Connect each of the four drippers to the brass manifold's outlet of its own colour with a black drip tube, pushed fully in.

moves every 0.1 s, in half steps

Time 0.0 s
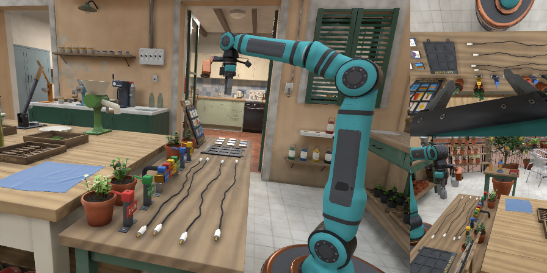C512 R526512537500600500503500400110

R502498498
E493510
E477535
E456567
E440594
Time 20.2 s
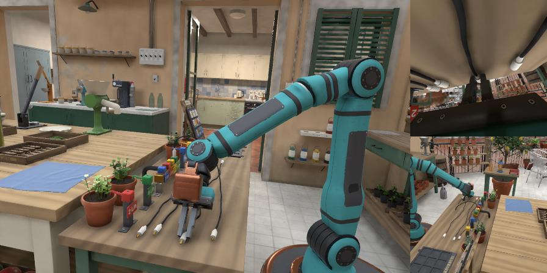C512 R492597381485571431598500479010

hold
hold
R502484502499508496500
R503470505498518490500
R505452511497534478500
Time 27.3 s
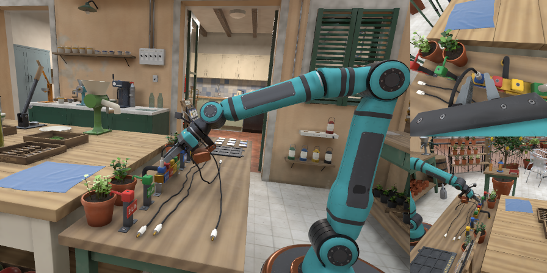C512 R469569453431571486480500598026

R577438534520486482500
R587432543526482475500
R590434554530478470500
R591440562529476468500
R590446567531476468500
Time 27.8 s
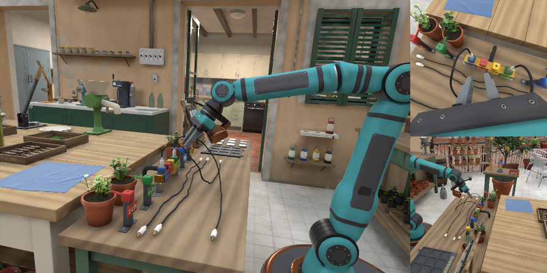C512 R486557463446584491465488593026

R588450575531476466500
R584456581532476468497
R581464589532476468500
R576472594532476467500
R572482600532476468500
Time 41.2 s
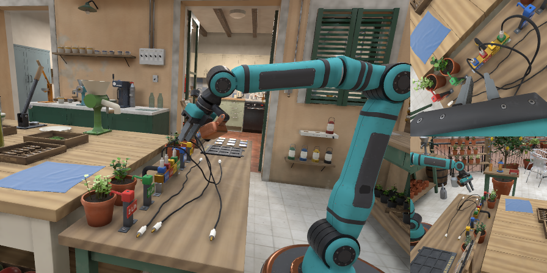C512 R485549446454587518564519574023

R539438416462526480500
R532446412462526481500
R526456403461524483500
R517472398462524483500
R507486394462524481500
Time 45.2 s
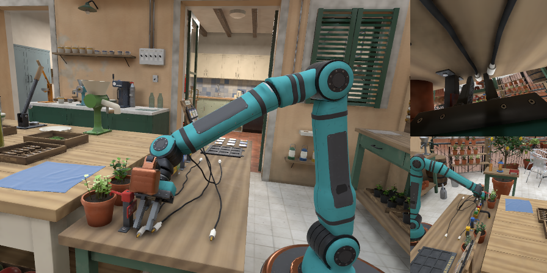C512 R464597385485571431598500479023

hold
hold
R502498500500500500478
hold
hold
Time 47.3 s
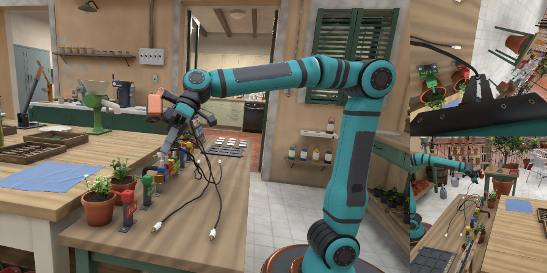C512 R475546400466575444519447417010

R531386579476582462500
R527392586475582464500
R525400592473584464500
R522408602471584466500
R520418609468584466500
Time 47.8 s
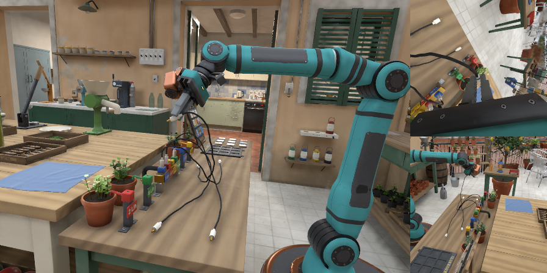C512 R480525418456576453459436436010

R515434619468582468500
R508452626464582470500
R500478631463582472500
R494502635462582473500
R488530628462582475500
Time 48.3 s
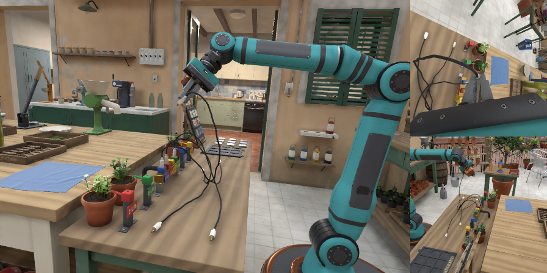C512 R482516443447576462422439488010

R481554623459582478500
R477580608458582480500
R473596596456582481500
R471612581455582483500
R471620568455580484500
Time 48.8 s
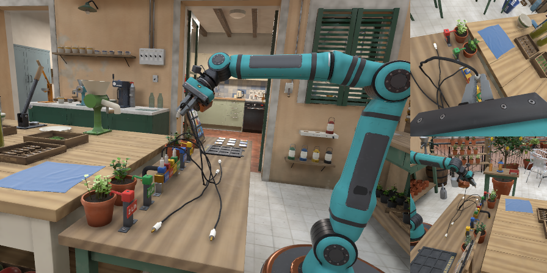C512 R477531465439574472425457551010

R474626554453578488500
R476626542453576489500
R480618528457570491500
R485606519460562494500
R490586510468550496500
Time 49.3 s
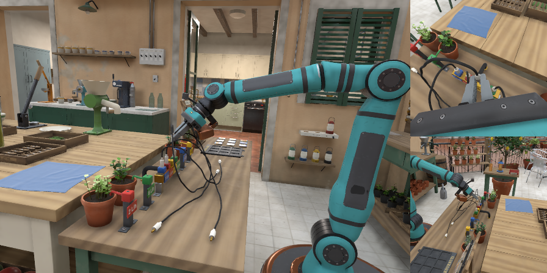C512 R471556474432571482461485591010

R492568508473540497500
R496548505480528497500
R498534501486520498500
R500520500492512500500
hold
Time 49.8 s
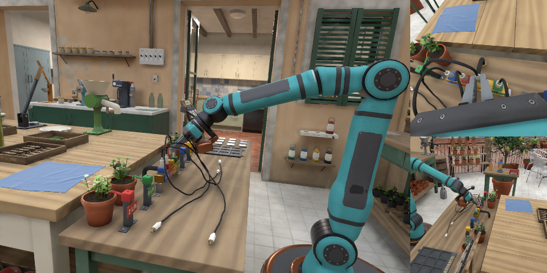C512 R470567475430570486481500598010

hold
hold
hold
hold
R500502500
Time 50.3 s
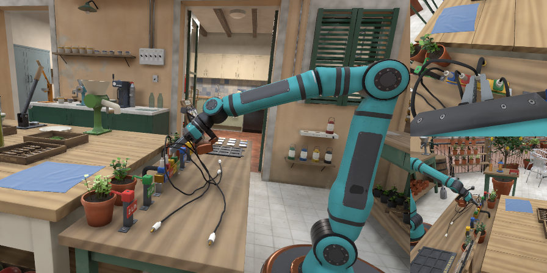C512 R470568475430570487482500598010

R500508500
R500512500
R500516500
R502516500
R502520500
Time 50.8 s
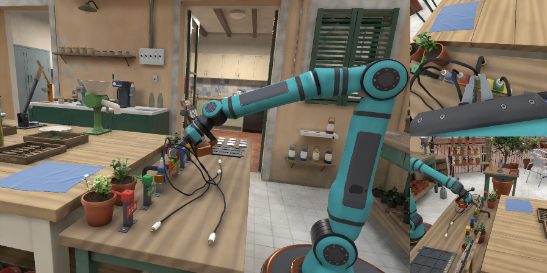C512 R470570475430570487481500598010

R502526500
R500536500
R500542500
R500548500
R500546500
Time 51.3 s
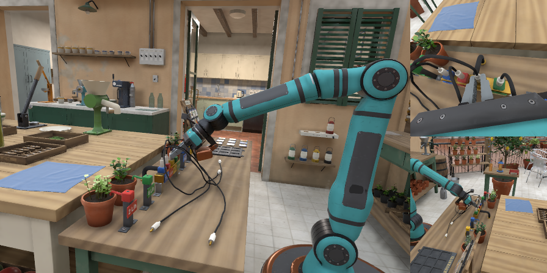C512 R470573475427567486482500598010

R502538500
R500526500
R500512498
R500500498
R500492500
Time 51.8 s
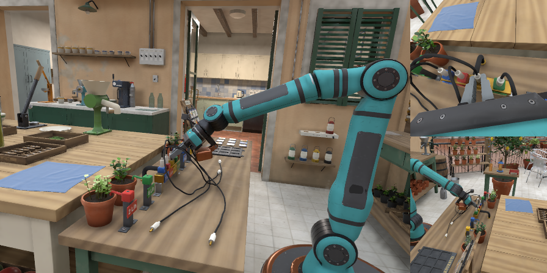C512 R470573475428568487482500598012

R500488500
hold
hold
R502490500500500502500
hold
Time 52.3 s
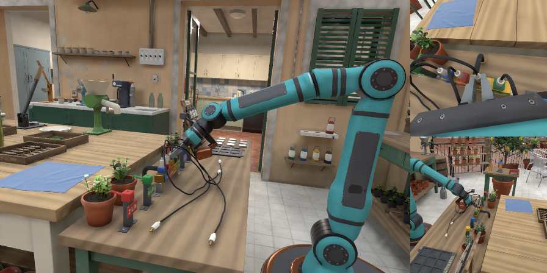C512 R470573475431571486481501598012

hold
R502490500500500502514
hold
hold
hold
R502498498
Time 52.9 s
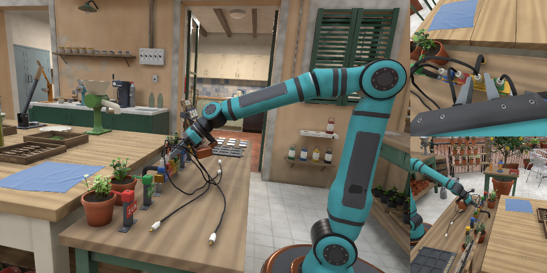C512 R470572475430570486481501598026

R512488500
R526476501
R554458504502498498500
R578442507505496497500
R596434509514488489500
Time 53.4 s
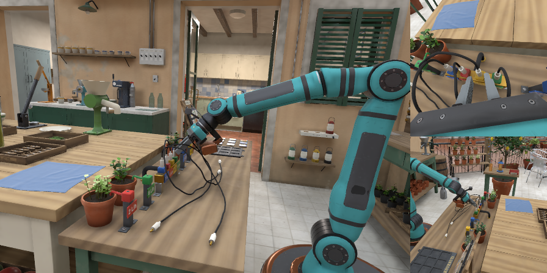C512 R476567476431571486480500598026

R602434510522482482500
R602438512528478475500
R600442513532476473500
R600446514533476472500
R602448517532474473500
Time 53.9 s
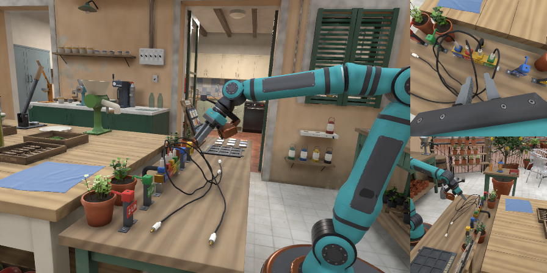C512 R497555478444582491465487593026

R601452521532474471500
R602454526532474470500
R601458531532474471500
R601460536531474471500
R600466544533474473500
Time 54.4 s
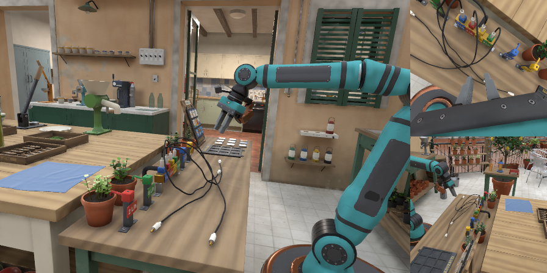C512 R517546483461592502446476580026

R598472552533474472503
R593484563533474470500
R583494572533474470500
R569506584533476471500
R556520593533474471500
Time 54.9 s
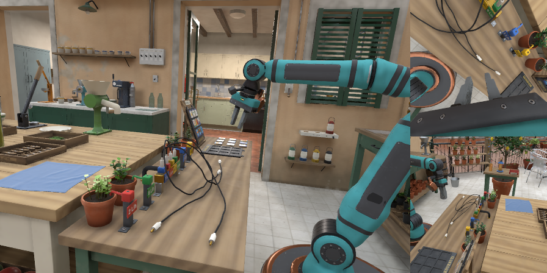C512 R535543496478596518427472563029

R537534598533474471500
R522546600532474473500
R505554599532474473500
R490562595533474473500
R479568591534474470500
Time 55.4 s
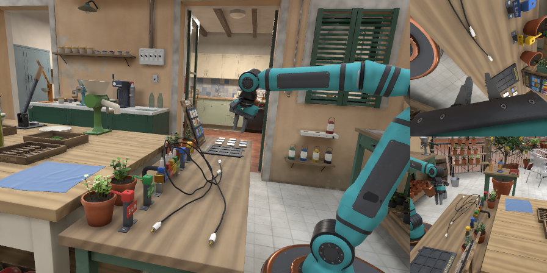C512 R539552516491593536413475542029

R471572587534474473500
R466574584534474473500
R462578578533474473500
R458580574533474473500
R456584569532474473500
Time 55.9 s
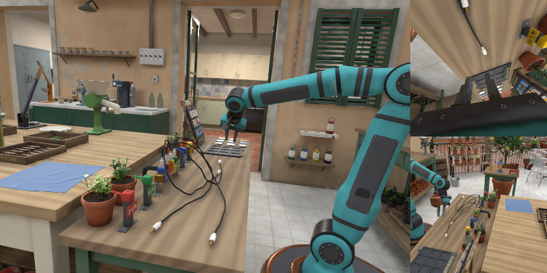C512 R532567532500583556403486521029

R456584563531474475500
R459584554528476477500
R465578541522482483500
R474572527515488489500
R487556513
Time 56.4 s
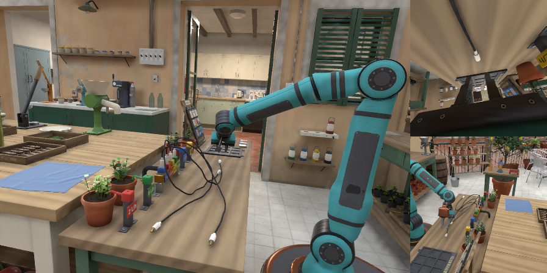C512 R524584543503572570400499505029

R496540504
R500522500
hold
R502502498
hold
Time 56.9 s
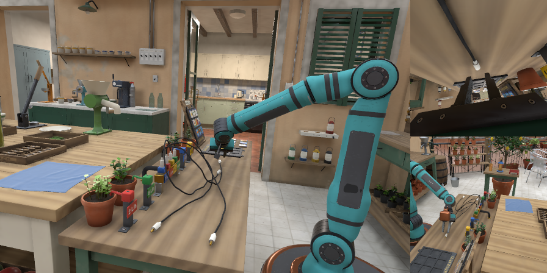C512 R523590544503570571400500504029

hold
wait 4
R502508496
R500520494500498500500
R500532496
R500536498
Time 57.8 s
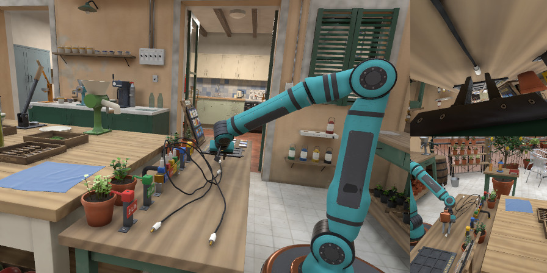C512 R523593543503571571400500504029

R502530498
R502522498
R502512498
hold
hold
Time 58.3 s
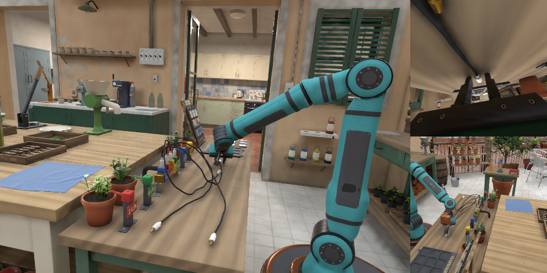C512 R523597543502571571400500503029

hold
R502496500500500500471
hold
hold
hold
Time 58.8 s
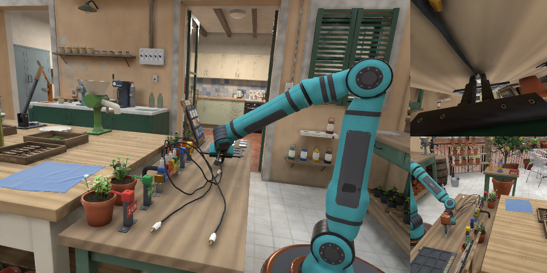C512 R523597543503571571400500503012

hold
hold
R500484498496502502500
R500472496492504506500
R496454496484510511500
R494446492477516515500
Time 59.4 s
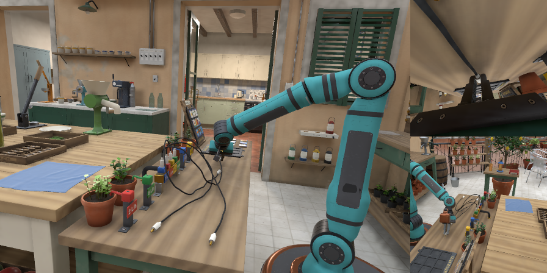C512 R523593543502574567400497507012

R487438491469520520500
R481438486466520523500
R476438483463520524500
R471440480463522524500
R467444478462522523500
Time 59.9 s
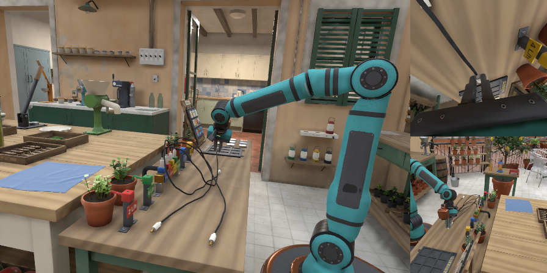C512 R518581540498588547404485524012

R466448475462522523500
R464450473463520524500
R461454470464522524500
R458456471464522524500
R456460471462522524500
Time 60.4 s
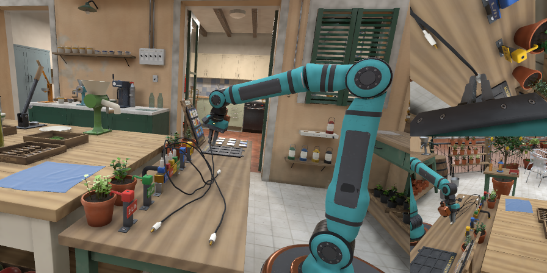C512 R510572535488596523412479543012

R455464470463522524500
R457466468463522524500
R456468468463522524500
R455472467463520524500
R453476467463520524500
